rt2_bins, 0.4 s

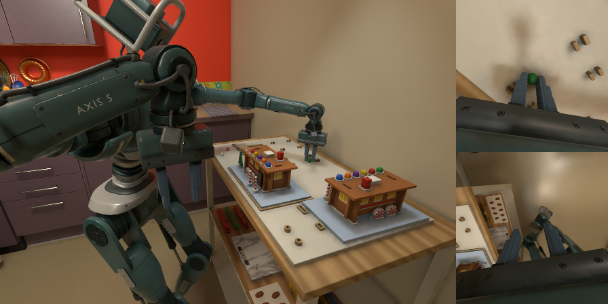R 310 -300 223, 0 0 -100, -76 -65 0, 40. L 571 386 32, 0 0 -100, -97 26 0, 17. Base. Camera 483 -604 446, -26 89 -38, 96 28 0

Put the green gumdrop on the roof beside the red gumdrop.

0 128 128 128 128 128 128 162 100 106 167 128 128 139 226 128 128 128
